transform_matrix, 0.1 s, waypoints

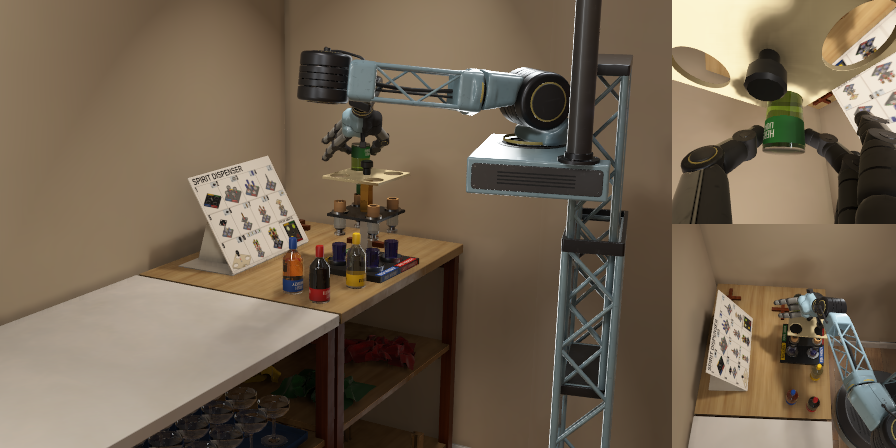R 588 -395 335, 20 -66 -73, 96 27 2, 46, tips 0 -36 175, 30 100 175, 0 34 177, -30 103 173. Base. Camera -183 2366 827, 28 -93 -24, -96 -29 1
matrix: -0.181 0.963 0.198 0.588 0.704 0.267 -0.658 -0.395 -0.687 0.021 -0.727 0.335; gripper: 0.046; thumb: 0.000 -0.036 0.175; index: 0.030 0.100 0.175; middle: 0.000 0.034 0.177; ring: -0.030 0.103 0.173
base: 0.000 0.000 0.000

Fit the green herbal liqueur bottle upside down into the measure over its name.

matrix: -0.181 0.963 0.199 0.588 0.705 0.268 -0.656 -0.394 -0.686 0.022 -0.728 0.332; gripper: 0.032; thumb: 0.000 -0.004 0.163; middle: 0.000 -0.015 0.155; ring: -0.030 0.108 0.170
